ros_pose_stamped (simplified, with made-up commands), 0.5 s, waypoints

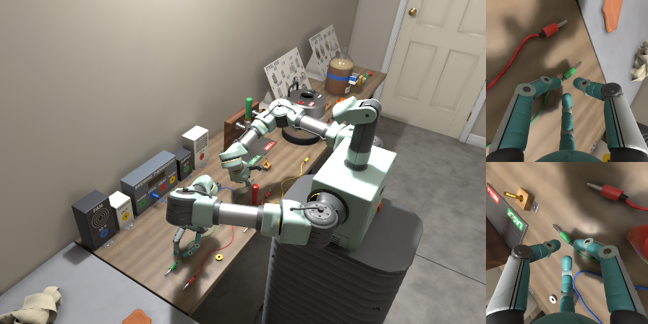R 487 -163 51, 1 -56 -83, -3 83 -56, 24, tips 0 -20 146, 17 10 147, -17 10 147. L 472 303 48, -2 64 -76, -2 76 64, 23, tips 0 20 146, 17 -10 147, -17 -10 147. Base. Camera -147 964 1105, 40 -70 -59, -85 -53 5
right_pose: {position: {x: 0.4875, y: -0.1626, z: 0.0505}, orientation: {x: -0.016, y: 0.955, z: -0.295, w: 0.001}}
right_gripper: {position: 0.0243}
right_thumb: {thumb_x: 0.0000, thumb_y: -0.0203, thumb_z: 0.1463}
right_index: {index_x: 0.0173, index_y: 0.0099, index_z: 0.1469}
right_middle: {middle_x: -0.0175, middle_y: 0.0103, middle_z: 0.1467}
left_pose: {position: {x: 0.4720, y: 0.3026, z: 0.0477}, orientation: {x: 0.015, y: -0.939, z: -0.343, w: 0.005}}
left_gripper: {position: 0.0235}
left_thumb: {thumb_x: 0.0000, thumb_y: 0.0200, thumb_z: 0.1464}
left_index: {index_x: 0.0170, index_y: -0.0097, index_z: 0.1468}
left_middle: {middle_x: -0.0170, middle_y: -0.0097, middle_z: 0.1468}
base: {forward: 0.0000, left: 0.0000, turn_left: 0.000}

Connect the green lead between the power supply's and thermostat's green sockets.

right_pose: {position: {x: 0.4916, y: -0.1786, z: 0.0174}, orientation: {x: 0.026, y: 0.957, z: -0.290, w: -0.008}}
right_gripper: {position: 0.0253}
right_thumb: {thumb_x: 0.0000, thumb_y: -0.0201, thumb_z: 0.1463}
right_index: {index_x: 0.0177, index_y: 0.0099, index_z: 0.1467}
right_middle: {middle_x: -0.0178, middle_y: 0.0107, middle_z: 0.1468}
left_pose: {position: {x: 0.4712, y: 0.3257, z: 0.0178}, orientation: {x: 0.019, y: -0.939, z: -0.342, w: 0.006}}
left_gripper: {position: 0.0237}
left_thumb: {thumb_x: 0.0000, thumb_y: 0.0198, thumb_z: 0.1463}
left_index: {index_x: 0.0171, index_y: -0.0099, index_z: 0.1470}
left_middle: {middle_x: -0.0171, middle_y: -0.0099, middle_z: 0.1470}
